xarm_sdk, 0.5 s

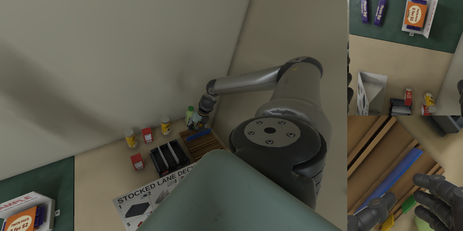R 386 -530 101, 14 7 -99, 88 44 16, 21, tips 0 -20 145, 23 18 146, 0 18 146, -23 18 146. L 541 241 517, 0 0 -100, 97 -26 0, 126, tips 0 76 145, 23 -74 147, 0 -74 147, -23 -74 147. Base. Head -46 47. Camera 110 -59 798, 47 -48 -74, -72 -70 0
right.set_servo_cartesian([386.4, -529.8, 101.4, 171.0, -0.2, 116.5])
right.set_gripper_position(139)
right.move_thumb(0.0, -19.9, 144.8)
right.move_index(23.0, 18.3, 146.4)
right.move_middle(0.0, 18.4, 146.4)
right.move_ring(-23.0, 18.3, 146.4)
left.set_servo_cartesian([540.5, 240.6, 517.0, -179.9, 0.2, 75.2])
left.set_gripper_position(850)
left.move_thumb(0.0, 75.7, 144.9)
left.move_index(23.0, -74.0, 146.6)
left.move_middle(0.0, -74.0, 146.6)
left.move_ring(-23.0, -74.0, 146.6)
base.move(0.0, 0.0, 0.0)
head.move(-45.7, 47.4)

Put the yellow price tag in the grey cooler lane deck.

right.set_servo_cartesian([401.0, -630.9, 75.5, 171.1, 0.0, 70.8])
right.set_gripper_position(141)
right.move_thumb(0.0, -19.7, 144.9)
right.move_index(23.0, 18.6, 146.5)
right.move_middle(0.0, 18.1, 146.8)
right.move_ring(-23.0, 18.3, 146.6)
left.set_servo_cartesian([540.7, 241.1, 516.8, -179.9, 0.2, 75.2])
base.move(-0.1, -0.1, 0.0)
